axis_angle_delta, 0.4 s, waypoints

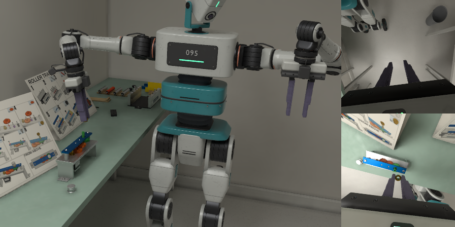R 364 -365 182, -2 18 -98, -99 -14 0, 21. L 406 405 317, -1 0 -100, -4 100 0, 40. Base. Camera 1675 297 719, -92 -22 -33, -25 97 4

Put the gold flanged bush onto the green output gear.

right position: -0.1 0.0 0.1; rotation: 0.06 -0.99 -0.15 0.2; gripper: 0.0
left position: -0.2 0.0 0.1; rotation: -0.02 -1.00 -0.03 0.1
base: 2.0 0.0 0.0
